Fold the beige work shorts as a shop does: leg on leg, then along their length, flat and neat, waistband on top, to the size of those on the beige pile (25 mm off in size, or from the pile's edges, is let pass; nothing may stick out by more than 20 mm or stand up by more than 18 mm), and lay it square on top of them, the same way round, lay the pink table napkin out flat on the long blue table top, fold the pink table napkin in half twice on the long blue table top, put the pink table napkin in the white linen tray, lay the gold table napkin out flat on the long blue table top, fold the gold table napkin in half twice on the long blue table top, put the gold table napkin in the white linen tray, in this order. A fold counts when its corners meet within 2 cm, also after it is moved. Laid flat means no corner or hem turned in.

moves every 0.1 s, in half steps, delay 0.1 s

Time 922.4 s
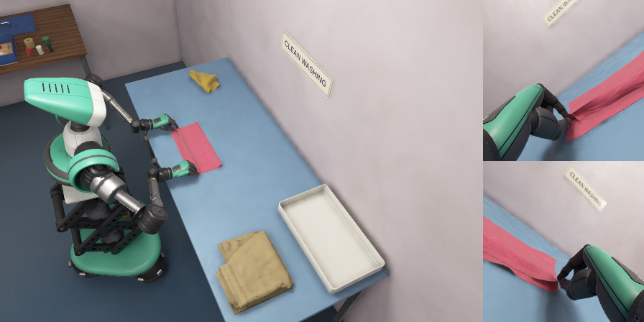C551 R446873539562574525569433529000t510545621i517550624m506545563r490543556l478542551e415825441 L413873616561575526431567472000t516460623i517447624m507455562r490457556l478458551e303823645

hold
Rt509523489i505476486m500500501r500500501l500500501 L500498500500500498500t503472486i505525486m500500501r500500501l500500501
R502496500t507511496i502488494m500500502r500500503 L502496498t501485494i502514494m499499503r500501504
R502496500502500500500t506494502i499506501m500500506r500498508l500499504 Lt500501500i500498500m499500507r500502508l501502505
R500496498t505491503i498509502m500499506r500499506l501498505 L500496500t499506501i499493501m500501507r500501506l501503507
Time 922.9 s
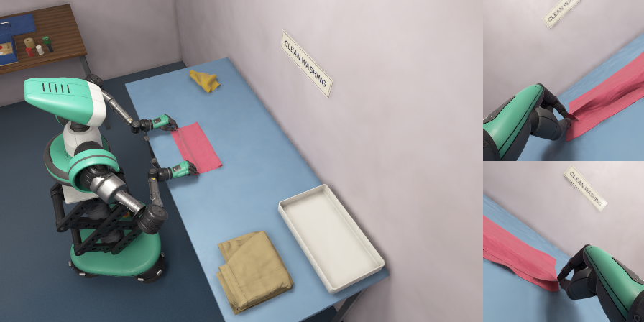C551 R446873539562574525569433529000t510544621i517550624m506545563r490542556l478542551e415825441 L413873615562574526431567472000t516461623i517447624m507455563r490457556l478458551e303823645

Rt507484503i497516502m500500506 L498496500t499511501i498488501m500501505
R496496498t505490502i498509502m500500504r500500502 L496496498t499508501i499492501m500500503r500500502l500501504
Rt501491500i499508500r500500502l500500502 Lt500508501i499493501m500500502r500500502
R496498498m500500502 L496498498m500500502
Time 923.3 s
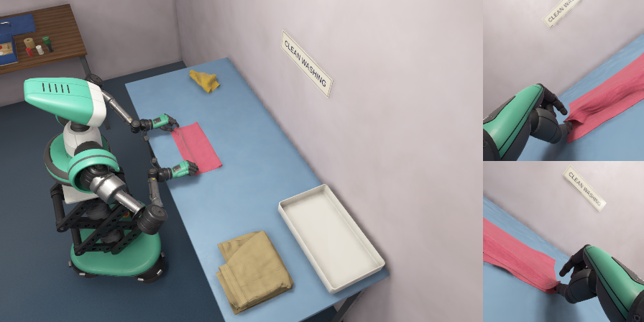C551 R446873539562574526569433528008t516531625i515563626m506545571r490541563l478540556e415825440 L413872615562574526431567472008t515469624i515437625m506455571r490459563l478461558e303823645

R494498496r500500502l500500502 L494498496t501502500r500500501e502494502
R488498495t499499500r500499501 L488498495m500500501r500501501
R484500493m500499501 L484498493m500501501
R479500491 L479500491
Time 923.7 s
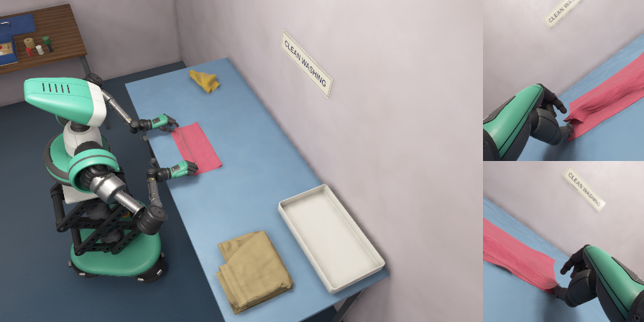C551 R444872539562574526569433528014t515527624i515566625m507545573r490541566l478540559e414825440 L412872615562574526432567472013t515472624i515434626m506455573r490459565l478461559e303822646

R477500489l501499501 L477500489m500501501
R475498490 L475498490
R475498488 L473498490
R475496488498500502500 L475498490498498502500
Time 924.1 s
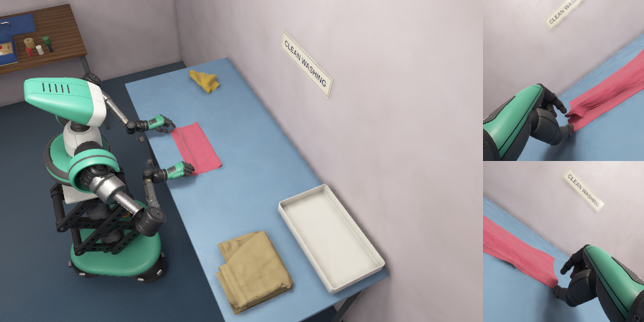C551 R440872537562574526569433528013t515527624i515566625m507544574r490540566l479539559e413826438 L407872613562574526431567472012t515472624i515434626m506456574r490460566l478461559e300821646

R479486487497500508500 L480486493497498508500
R485474489493500516500 L482474497493500516500
R487468489491500521500e503466484 L484468499491500521500
R487470489491500521500 L486470499491500519500
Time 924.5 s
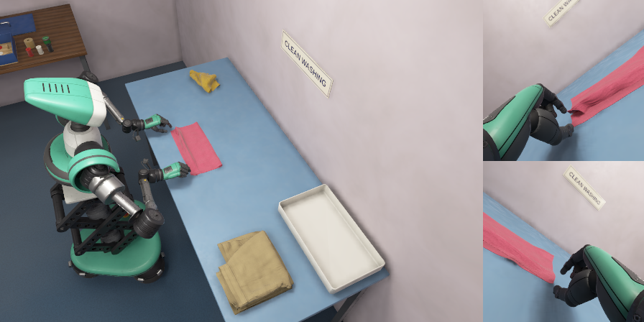C551 R436870534559577525571436529013t515527624i515566625m507544574r490540566l479539560e412824436 L402870611559577525429564470012t515472624i515434626m506457574r490460566l478461559e297817646

R492482495495500512500 L492480499495500512500
hold
R500500500
hold
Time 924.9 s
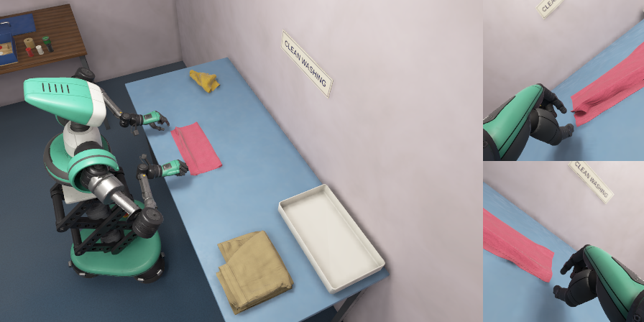C551 R433866533550584521578446532013t515527624i515566625m507544574r490540566l479539560e412820434 L400866611550584521422554467012t515472624i515434626m506457574r490460566l478461559e294813647

hold
hold
L502502500500500498500
L504506500502500494500
L508508499503498492500
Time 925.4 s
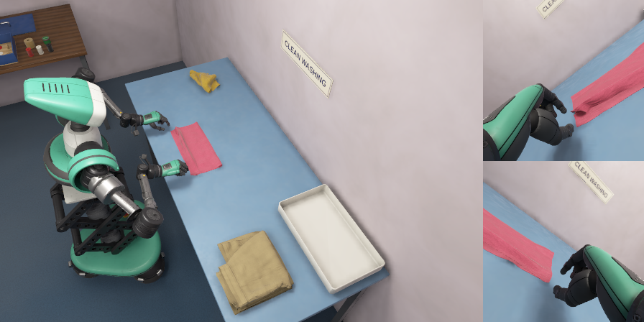C551 R433866532550584521578446532013t515527624i515566625m507544574r490540566l479539560e412820434 L400866611551584521423555467012t515472624i515434626m506457574r490460566l478461559e294813647

L510510499505498488500t499501500i500499500
L514512497507498486500
L516514499509496483500
L518512501509496481500t500501500
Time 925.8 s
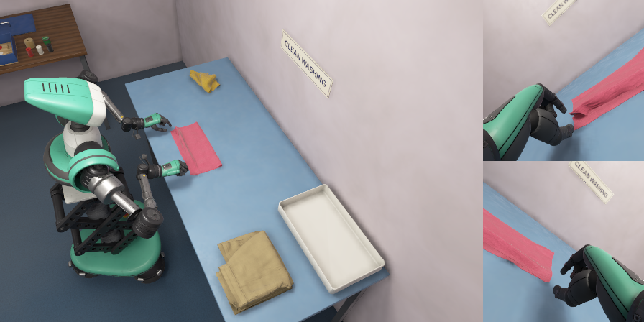C551 R433866532550584521578446532013t515527624i515566625m507544574r490540566l479539560e412820434 L403868611558578525429563469013t515473624i515433626m506457574r490460566l478461559e297817646

L516510503507498484500
L518508505503498490500
L518506507
L520502507
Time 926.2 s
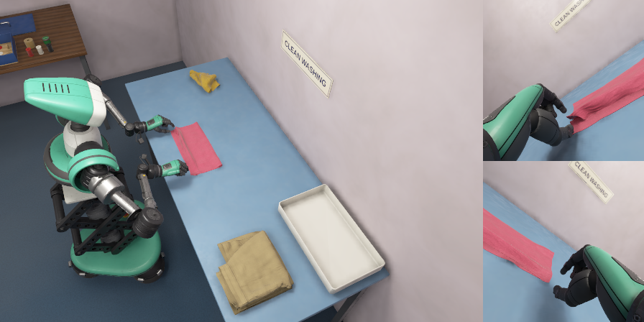C551 R433866533550584521578446532013t515527624i515566625m507544574r490540566l479539560e412820434 L407870612564571529436571470014t515474624i515433626m506457574r490460566l478461559e301823645

L521502509
L521502509e516500501
L518502507
L518500507
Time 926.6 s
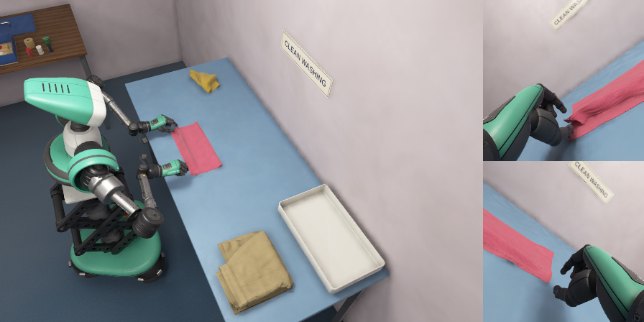C551 R433866533550584521578446532013t515527624i515566625m507544574r490540566l479539560e412820434 L411871613564571530436571470014t515474624i515433626m506457574r490460566l478461559e304824645

L516500505
L512500505
L508500503
hold
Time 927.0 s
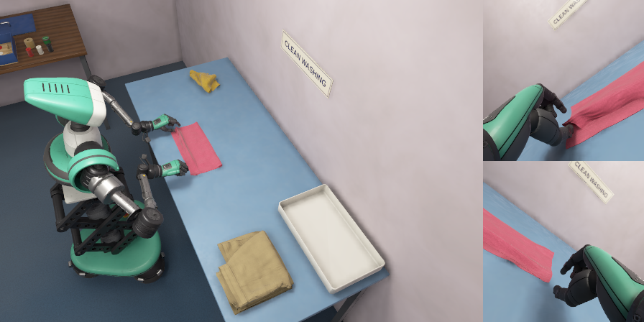C551 R433866533550584521578446532013t515527624i515566625m507544574r490540566l479539560e412820434 L414871615564571529436570470014t515474624i515433626m506457574r490460566l478461559e306824645

hold
hold
L502498504
L504498506
L504498506
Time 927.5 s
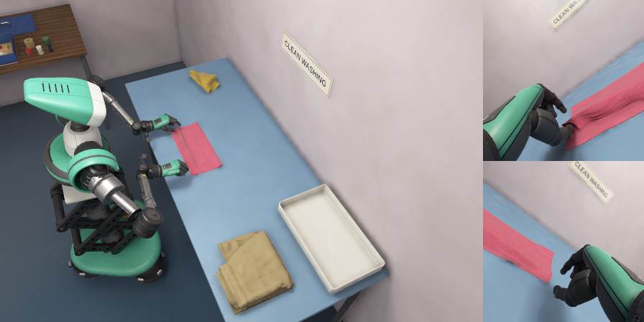C551 R433866532550584521578446532013t515527624i515566625m507544574r490540566l479539560e412820434 L415871615564571529436571470014t515474624i515433626m506457574r490460566l478461559e306825645

L504500504
L504500504
L504500504
hold
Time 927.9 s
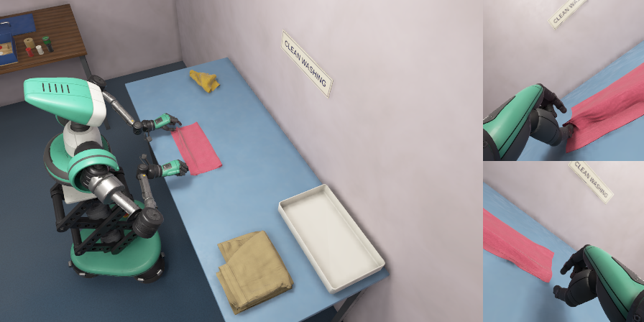C551 R433866532550584521578446532013t515527624i515566625m507544574r490540566l479539560e412820434 L416871616564571530436571470014t515474624i515433626m506457574r490460566l478461559e307824645

hold
L500498500
hold
Lt500498500i500502500
L498502500t501496499i501505499m500500499
L496502498t500498500i500503500m499500500
L496504498t500497499i500503499
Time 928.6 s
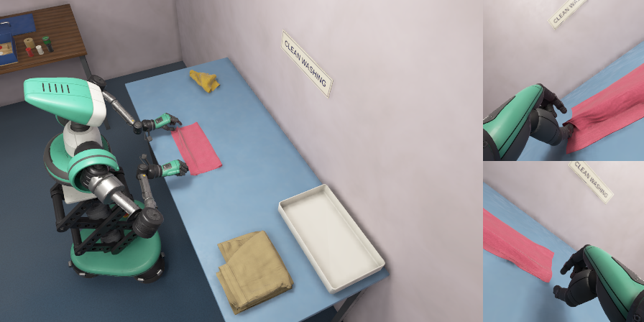C551 R433866532550584521578446532013t515527624i515566625m507544574r490540566l479539560e412820434 L416871616564571529436571470012t515473624i515434626m506457574r490460566l478461559e307824645

L496502498t501491498i501509497m500500498r500500498l501499499
L496502498t500497500i500503500m500500501r500500501l501500500
L496502498m500500501r500500501
L498502498t499501502i499499502l500500501
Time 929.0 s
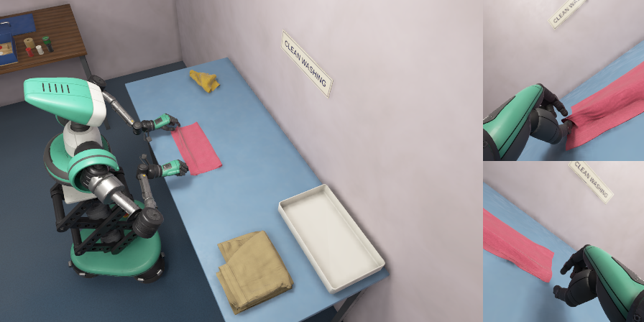C551 R433866533550584521578446532013t515527624i515566625m507544574r490540566l479539560e412820434 L415872616564571529436571470002t516466623i516441624m506457573r490460565l479461559e306825645

L498502498t499498501i500503501
L498502498t500496500
L496502498t501495499i501505499r500500499
Lt501490497i502510496m500500497r500500497l500500498
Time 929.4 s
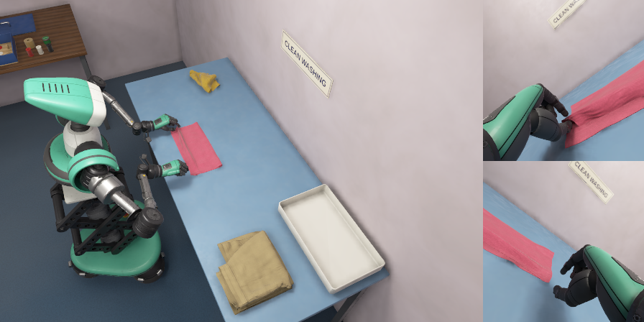C551 R433866532550584521578446532013t515527624i515566625m507544574r490540566l479539560e412820434 L415872616564571530436571470002t515466625i516442626m506457574r490460566l479461560e306825645

Lt500499500i500500499m501500500r501500500l501500500
L500500500i500500501m500500501r500500501
Lt500497499i500504499m500500501r500500501
Lt502483493i503518492m500500497r500500498l500500498
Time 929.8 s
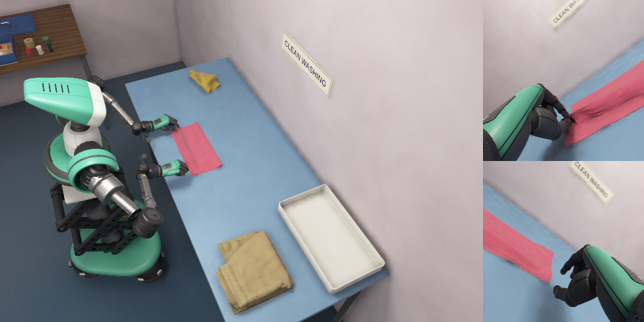C551 R433866532550584521578446532013t515527624i515566625m507544574r490540566l479539560e412820434 L414872615564571529436571470000t516462624i516445624m506457573r490460565l479461559e306825645

Lt504470486i506528484r500500497
Lt504468484i507530482m500500497r500500497l501500497
Lm500500497r500500497l501500497
Lm500500497r500500497
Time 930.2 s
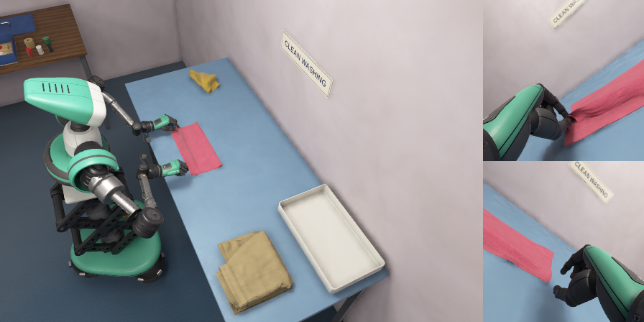C551 R433866532550584521578446532013t515527624i515566625m507544574r490540566l479539560e412820434 L415872616564571529436571470000t516461623i516447625m506457571r490460563l479461557e306825645

Lm500500497r500500497l500500498
Lm500500497r500500497l500500498
Li507531482m500500497l500500498
Lm500500497r500499497l500499498
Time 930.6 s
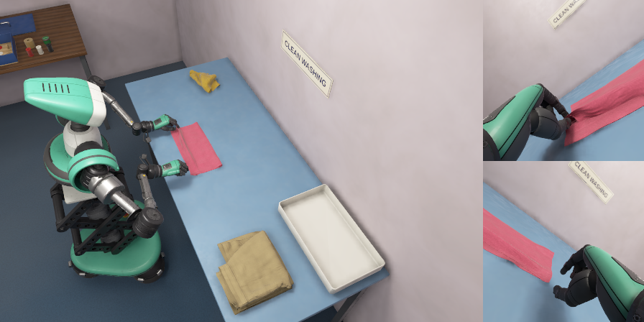C551 R433866533550584521578446532013t515527624i515566625m507544574r490540566l479539560e412820434 L415872616564571529436571470000t516460623i516446625m506456567r490460560l479461554e306825645

Lm500500497
Ll500499499
Lm500499498r499499499l500499499
hold
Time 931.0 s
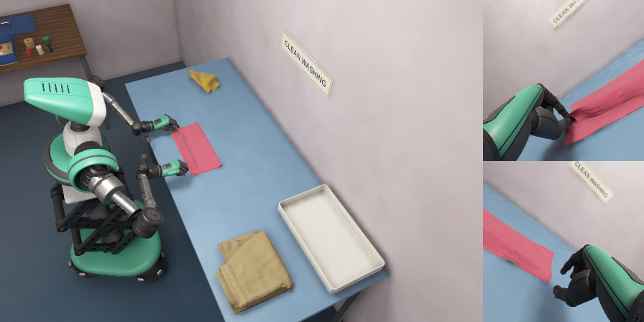C551 R433866533550584521578446532013t515527624i515566625m507544574r490540566l479539560e412820434 L415872616564571529436571470000t516460623i516446625m506456564r490459557l479460552e306825645

Lr500499499l500499499
L500498500500504500500r500498499
L498494500500506500500
L496490502500510500500
L496488502502516500500
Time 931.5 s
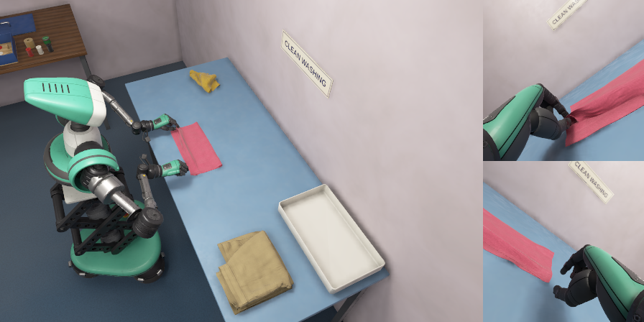C551 R433866533550584521578446532013t515527624i515566625m507544574r490540566l479539560e412820434 L414872615565571528435570472000t516460623i516446625m506455563r490457556l478459551e305824645

L494488504502520500500
L492488503500522500500
L492490503500524500500
L492494503500524500500
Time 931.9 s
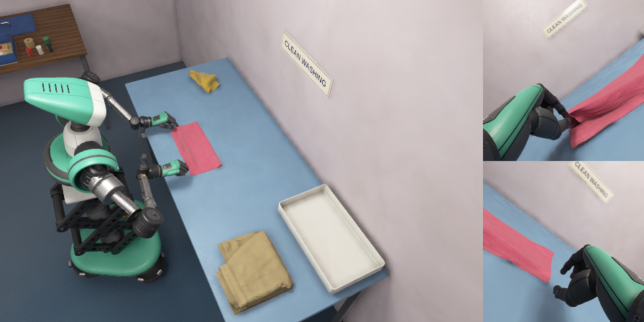C551 R433866533550584521578446532013t515527624i515566625m507544574r490540566l479539560e412820434 L413869616568571518432571482000t516460623i516446625m506455563r490457556l478459551e300819646

L492498505500524500500
L494498504498524500500
L494498506500524500500
L494498506500524500500
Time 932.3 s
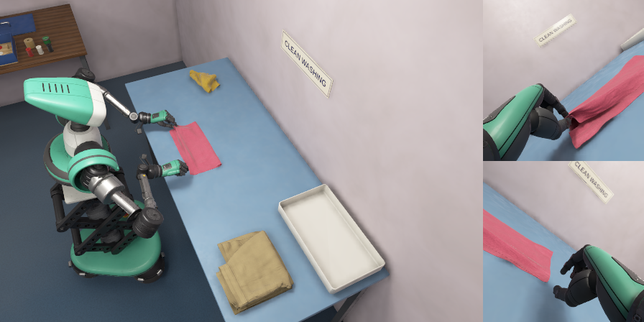C551 R433866532550584521578446532013t515527624i515566625m507544574r490540566l479539560e412820434 L412869616570571506430571494000t516460623i516446625m506455563r490457556l478459551e294814646

L494498504500524500500
L492500505500522500500
L494498502500520500500
L494500504498518500500
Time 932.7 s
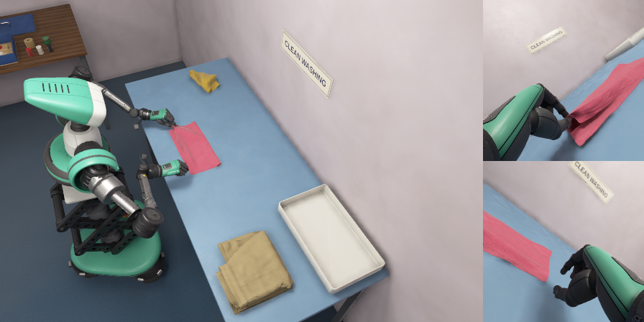C551 R433866532550584521578446532013t515527624i515566625m507544574r490540566l479539560e412820434 L411869617571571496430571505000t516460623i516446625m506455563r490457556l478459551e291811646

L496500504498514500500
L496500502500510500500
L498498500500506500500
hold
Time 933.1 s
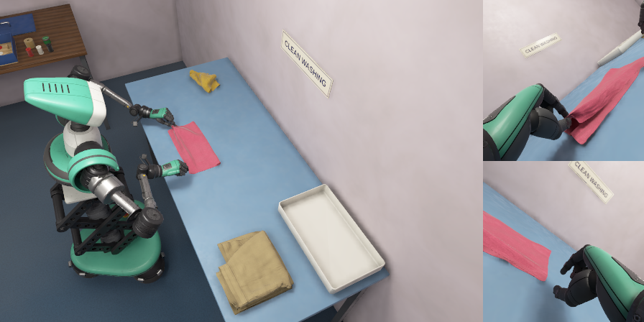C551 R433866533550584521578446532013t515527624i515566625m507544574r490540566l479539560e412820434 L410869617570571488430571512000t516460623i516446625m506455563r490457556l478459551e290810646

hold
hold
R497496508500498500500 L502498500
R493496516502494498500i500501500 L502496500
R490494527502490496500 L504492500500500502500
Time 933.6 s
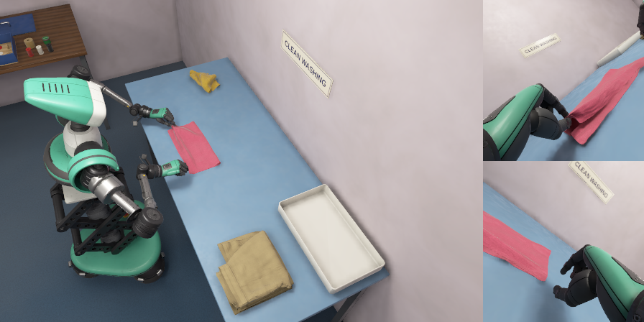C551 R433866533550584521578446532013t515527624i515566625m507544574r490540566l479539560e413820434 L410869617570571487430571513000t516460623i516446625m506455563r490457556l478459551e290810646

R486494535504488494500t500499500 L504490500
R485492545503486492500i500501500 L504490502502500502500
R481492551503484492500i500502500 L504490504502500504500
R479492553505482492500t500499500e516512535 L504490504
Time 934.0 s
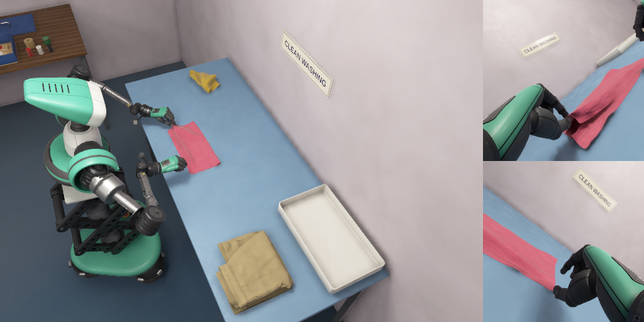C551 R431865539551582526573443537014t515526624i515567625m507544574r490540566l479539560e414822438 L411867617569571488430570513000t516460623i516446625m506455563r490457556l478459551e290809646

R477494554506482494500t500499500e516510535 L504490502500500502500
R477496554506482494500e512512535 L504490500500500502500
R477496554505484492500t500498500i500501500e510514535 L504490500500500504500
R477498552505484492500e508516538 L504492502
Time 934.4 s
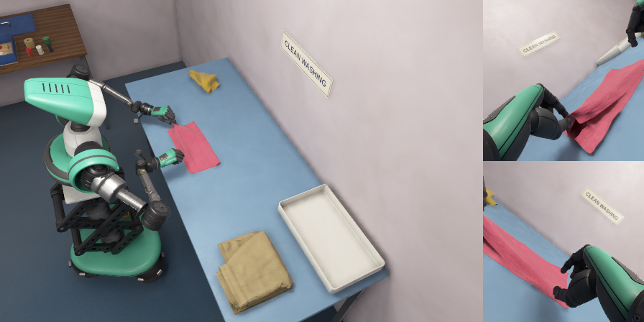C551 R426863552551578536564437544016t515525624i515568625m507544574r490540566l479539560e418825446 L412865618567573488428568513000t516461623i516446625m506455563r490457556l478459551e290809646

R475500552505484492500t500498500i500502500e509516540 L504492502500500502500
R475502552507488492500e507520542 L504494502500500502500
R475502552507490492500t501498500i500502500e505522546 L504492502500500502500
R475504552509490491500e503522546 L502492500
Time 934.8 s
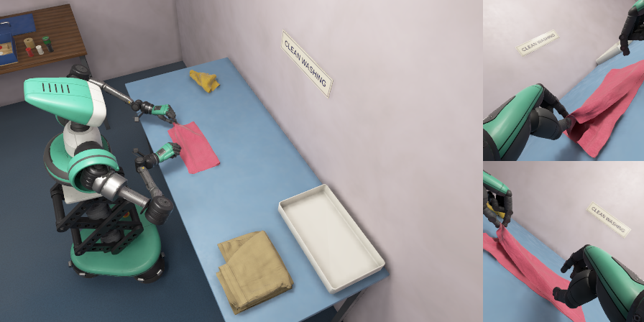C551 R421863564552573545555431548019t515523624i515570625m507544574r490540566l479539560e419829454 L413864618566575488427567513000t516461623i516447625m506455563r490457556l478459551e290808646

R475506552509490491500t500498500i500502500e501522546 L502494500500500502500
R475506552510490493500e499522546 L502494500
R473508552508492493500t500498500i500502500e497522546 L502496502500500502500
R473508550507492492500e493520547 L502496502
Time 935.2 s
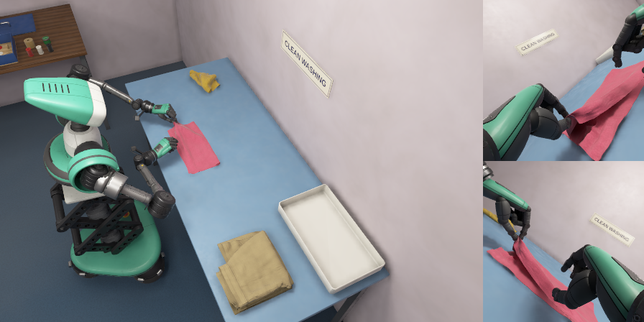C551 R416864575553567553547425547022t515522624i515572625m507544574r490540566l479539560e420834464 L413863618565575488426566513000t516461623i516447625m506455563r490457556l478459551e290808646

R475508550507490492500e493518545 L502494502502500502500
R477510546508492493500t500499500i500501500e493516541 L502496500
R481508539508494493500t500499500e492514537 L502496500500500502500
R486504529506494496500 L502496500
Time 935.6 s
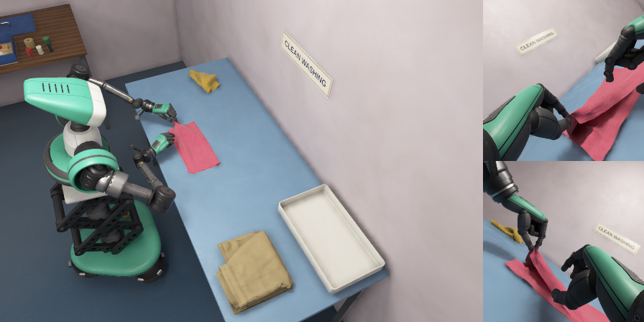C551 R411866586553561559540421545024t515520624i515573625m507544574r490540566l479539560e418838474 L413862618564576489425565514000t516461623i516447625m506455563r490457556l478459551e290808647

R489506521504496498500
R495502510
hold
hold
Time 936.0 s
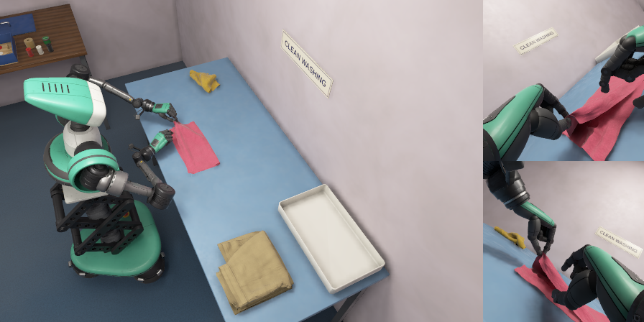C551 R409867591553558562537418544024t515520624i515574625m507544574r490540566l479539560e417840478 L414862618563577489425564514000t516461623i516447625m506455563r490457556l478459551e290807647

hold
R500500504500500498500 L502498500
R503500508502500498500 L502494500500500502500
R503498514504502496500 L504490502
R505498518506502496500 L506490502500500504500
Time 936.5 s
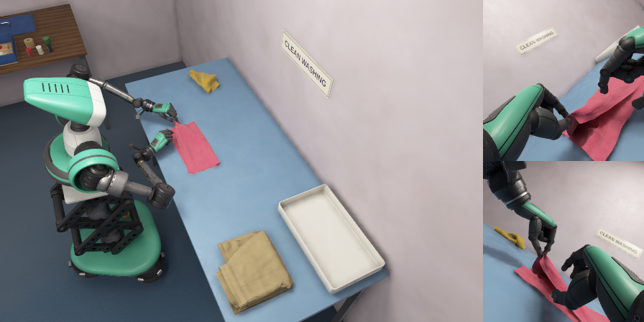C551 R409867591553557563537418544025t515520624i515574625m507544574r490540566l479539560e417840479 L414861618563577489425564514000t516461623i516447625m506455563r490457556l478459551e290807647

R507498522508502493500 L508488501
R511500521508504493500 L508486501500500504500
R510500523508504493500 L508486501502500504500
R512500523508504493500 L508486499502500504500
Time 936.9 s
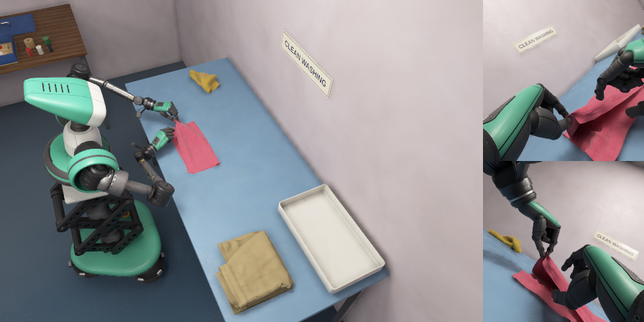C551 R411866596557551564534414539025t515520624i515574625m507544574r490540566l479539560e415841483 L415859619561578489423562514000t516461623i516447625m506455563r490457556l478459551e291807647

R511498521508502493500 L506488500500500504500
R511498517506502494500 L504490500500500504500
R507500514504502496500 L502492500500500504500
R505500508504500498500e501498512
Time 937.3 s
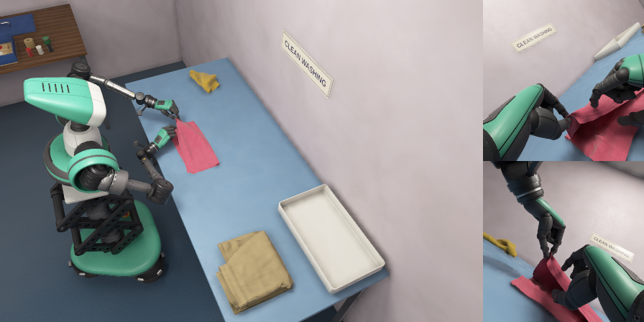C551 R414866601560546565531411534025t515520624i515574625m507544574r490540566l479539560e414843487 L417857619559580490421560514000t516461624i516447625m506455563r490457556l478459551e292805647

R502500504 L500498500
hold
R500498500
hold
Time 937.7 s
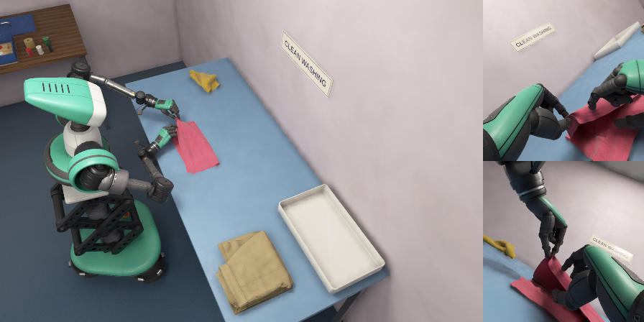C551 R414866602561544566530410532025t515520624i515574625m507544574r490540566l479539560e414842489 L417856619558581489420559514000t516461624i516447625m506455563r490457556l478459551e293805647

Rt500498500i500502500
R500498500500502500500
R500494500t500497500i500503500
R498490500500504498500t500496500i500504500
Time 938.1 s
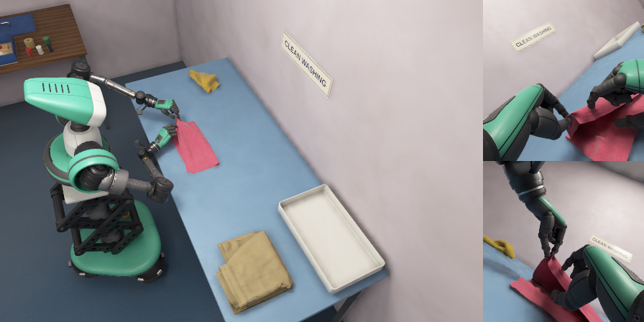C551 R414866602561544566530410532027t515518624i515576625m507544574r490540566l479539560e414842489 L417856619558581490420559514000t516461624i516447625m506455563r490457556l478459551e293805647

R498488502502504498500t500497500i500502500
R500488504502508498500t500494500i500506500
R504490506502510498500t500495500
R507494510502510498500
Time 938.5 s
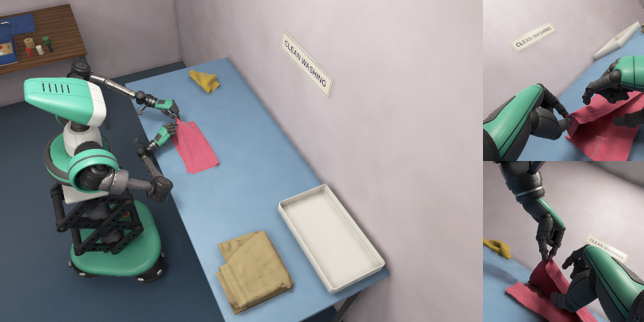C551 R415864602565542563530409530034t515513624i515581625m507544574r490540566l479539560e413843490 L417856619558581490420559514000t516461624i516447625m506455563r490457556l478459551e293805647

R511496511502508498500
R513496511502504498500
R513498511
R513498511
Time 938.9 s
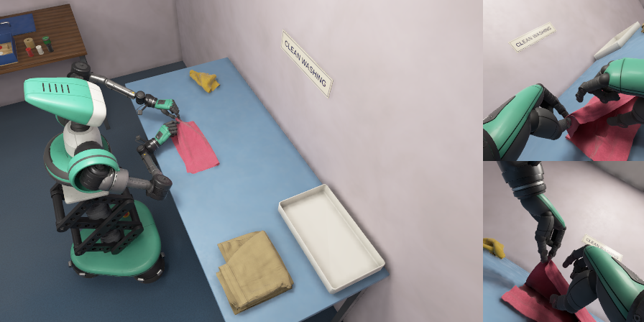C551 R417863605568541561530409527038t515511624i515583625m507544574r490540566l479539560e412844493 L417856619558581490420559514000t516461624i516447625m506455563r490457556l478459551e293805647

R513500511
R513498511
R511498511e503492510
R513498509
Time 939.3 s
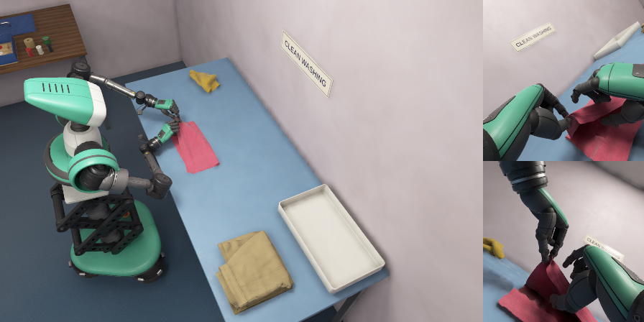C551 R420863607568541561530409527038t515511624i515583625m507544574r490540566l479539560e411843495 L417856619558581490420559514000t516461624i516447625m506455563r490457556l478459551e293805647

R513498509
R511500509
R509500509
R506500506
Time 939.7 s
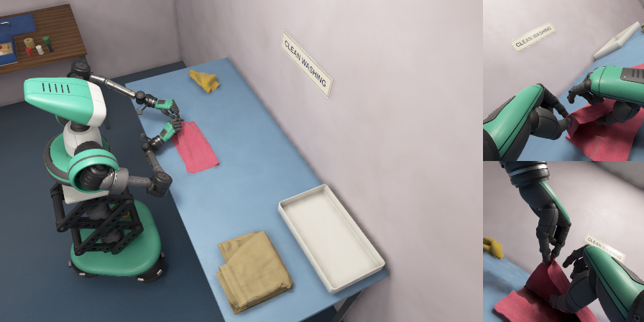C551 R422863609568541561530409527038t515511624i515583625m507544574r490540566l479539560e412842496 L417856619558581490420559514000t516461624i516447625m506455563r490457556l478459551e293805647

R506498504
hold
hold
R498500500
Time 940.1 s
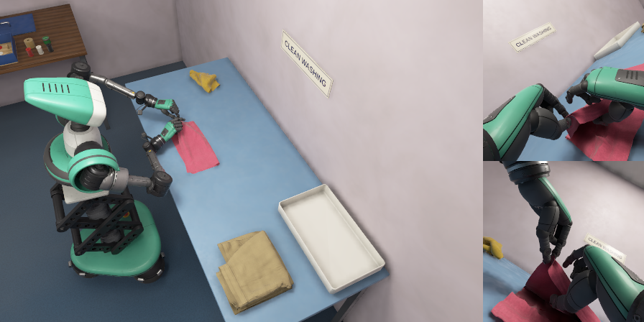C551 R423863610568541561530409527038t515511624i515583625m507544574r490540566l479539560e412842497 L417856619558581490420559514000t516461624i516447625m506455563r490457556l478459551e293805647

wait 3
R500498500i500499500
R500494500t501503500i500497500
R500492500t500506500i500496500
R498490498t500502500i500498500
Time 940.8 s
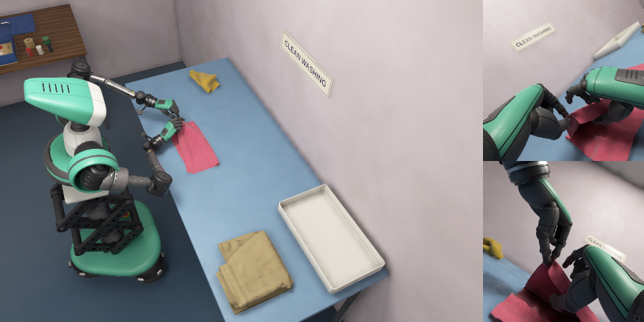C551 R423862610568541561530409527037t515511624i515582625m507544574r490540566l479539560e412842497 L417856619558581490420559514000t516461624i516447625m506455563r490457556l478459551e293805647

R496488496t500504500i500496500
R496488496t500507499i500491499m500500499r500500499l500500499
R494490494t500501500i500498500m500500501r500500501l500501500
R492492493t500504500i500496500
